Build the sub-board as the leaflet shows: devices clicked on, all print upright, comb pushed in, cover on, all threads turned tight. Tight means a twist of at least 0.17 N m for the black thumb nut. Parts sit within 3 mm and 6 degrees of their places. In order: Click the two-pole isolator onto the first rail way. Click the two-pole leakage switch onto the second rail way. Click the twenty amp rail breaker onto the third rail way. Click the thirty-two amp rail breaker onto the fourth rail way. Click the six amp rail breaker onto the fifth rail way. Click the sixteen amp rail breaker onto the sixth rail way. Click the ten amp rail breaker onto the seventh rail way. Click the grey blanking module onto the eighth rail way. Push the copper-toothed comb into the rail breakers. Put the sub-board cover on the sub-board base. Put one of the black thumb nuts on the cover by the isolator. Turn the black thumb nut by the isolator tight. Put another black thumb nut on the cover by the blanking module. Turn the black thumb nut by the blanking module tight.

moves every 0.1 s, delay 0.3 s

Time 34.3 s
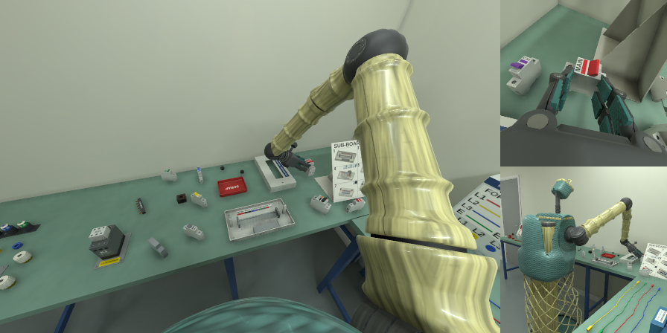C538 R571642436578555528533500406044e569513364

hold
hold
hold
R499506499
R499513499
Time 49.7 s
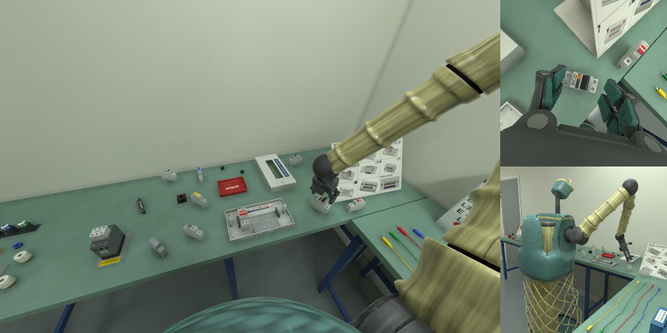C537 R580637379532589532571500429068e613484320

R506517507
R508521509
R507519507
R504513504
R502506501
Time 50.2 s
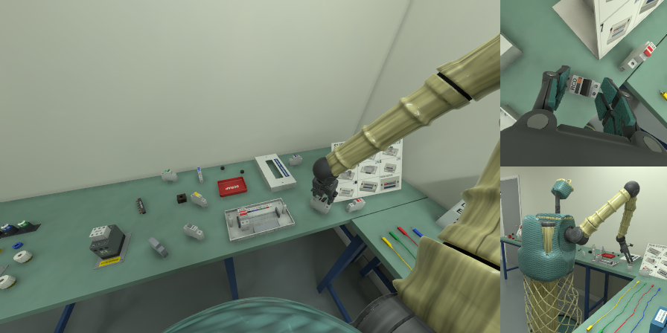C538 R582642381531589532571500430055e614488323

hold
R499499500
R499499500500500500479
hold
hold
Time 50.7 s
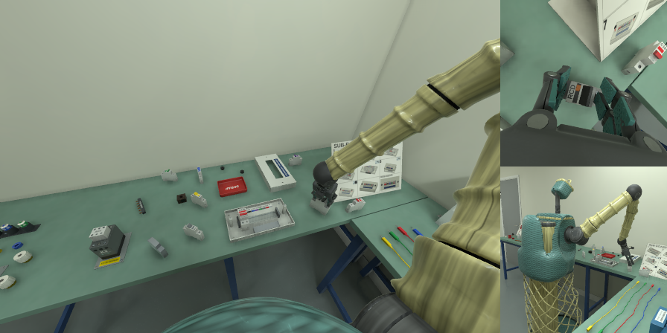C538 R584647383531589532571500430055e616493328

hold
hold
hold
hold
hold
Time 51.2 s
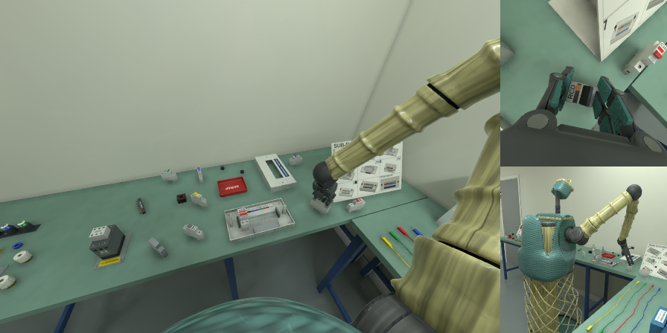C538 R584647383531589532571500430044e616493327

R499499500
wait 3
R499491499
R499481499
R499465500
R498452500e490467463
R493446501500501500500e488466460
R486447505500503500500e484471467
